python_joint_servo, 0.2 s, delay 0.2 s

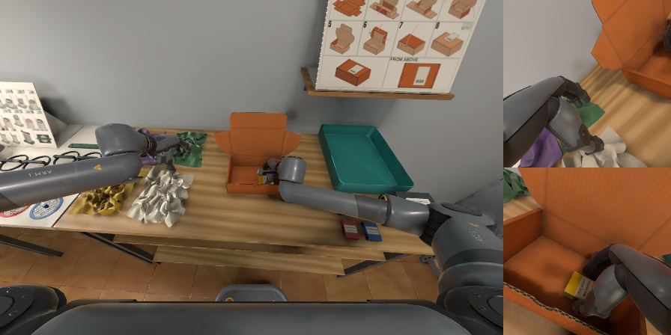R joints 39 51 -68 114 20 -60 88, 546 -62 828, -1 24 -97, 100 -3 -1, 53, tips 16 11 124, 27 81 125, 6 82 125, -16 81 121. L joints 41 97 -60 132 46 -37 56, 534 259 955, 9 -2 -100, -95 28 -9, 70, tips 16 -4 124, 27 -90 125, 6 -90 125, -16 -91 121. Torso joints 648. Base. Head 0 50. Camera 127 0 1398, 64 0 -77, 0 -100 0
right.servo_j([0.678, 0.896, -1.186, 1.994, 0.344, -1.045, 1.542])
right.gripper.move(0.053)
right.move_thumb(0.016, 0.011, 0.124)
right.move_index(0.027, 0.081, 0.125)
right.move_middle(0.006, 0.082, 0.125)
right.move_ring(-0.016, 0.081, 0.121)
left.servo_j([0.715, 1.693, -1.046, 2.308, 0.806, -0.647, 0.970])
left.gripper.move(0.070)
left.move_thumb(0.016, -0.004, 0.124)
left.move_index(0.027, -0.090, 0.125)
left.move_middle(0.006, -0.090, 0.125)
left.move_ring(-0.016, -0.091, 0.121)
torso.move(0.648)
base.move(0.000, 0.000, 0.000)
head.move(0.001, 0.874)

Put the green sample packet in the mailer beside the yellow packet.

right.servo_j([0.725, 0.940, -1.127, 2.086, 0.442, -1.128, 1.516])
right.gripper.move(0.070)
right.move_thumb(0.016, 0.004, 0.124)
right.move_index(0.028, 0.090, 0.125)
right.move_middle(0.006, 0.091, 0.125)
right.move_ring(-0.017, 0.090, 0.121)
left.move_thumb(0.016, -0.003, 0.123)
left.move_index(0.028, -0.090, 0.125)
